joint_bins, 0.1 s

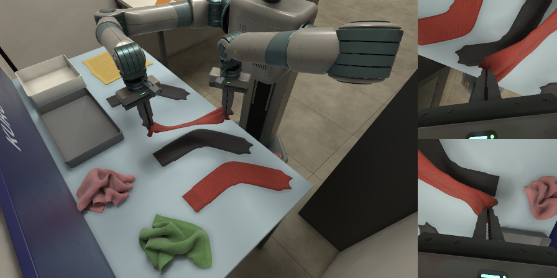R joints 93 28 -82 99 94 -99 -10, 605 -112 149, 0 0 -100, 99 -16 0, 6. L joints 122 23 -108 136 108 -66 128, 378 65 148, 0 -1 -100, 39 -92 1, 4. Torso joints 612. Base. Camera 897 411 765, -48 -40 -79, -64 77 0

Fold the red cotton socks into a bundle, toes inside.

128 121 128 123 128 128 130 14 129 137 126 131 127 125 122 2 128 128 128 128
